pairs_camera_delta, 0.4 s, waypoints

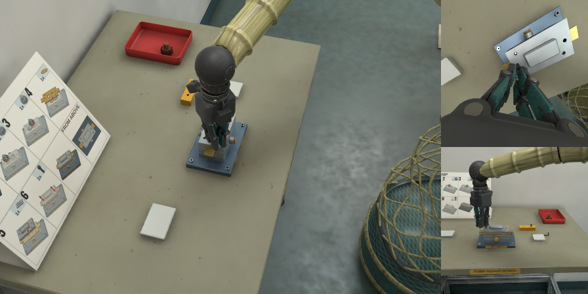R -12 -23 1361, 0 65 76, 87 -37 32, 8. Camera 1132, 0 -65 -76

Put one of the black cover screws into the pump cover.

position x=+1 y=+6 z=+7 grip=-8
